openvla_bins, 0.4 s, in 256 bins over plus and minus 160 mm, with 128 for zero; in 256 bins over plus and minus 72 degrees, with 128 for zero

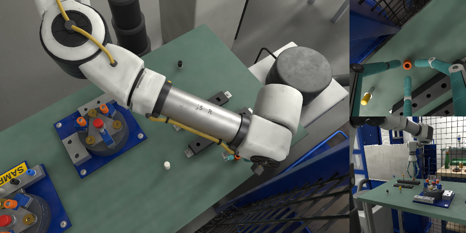R 184 106 715, 1 40 91, -80 -55 25, 33, tips 0 -22 200, 20 11 200, -20 11 200. Base. Camera 742, -1 -41 -91

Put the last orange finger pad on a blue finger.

129 134 141 128 128 128 48 128 128 128 128 128 128 128 128 128 128 128 128
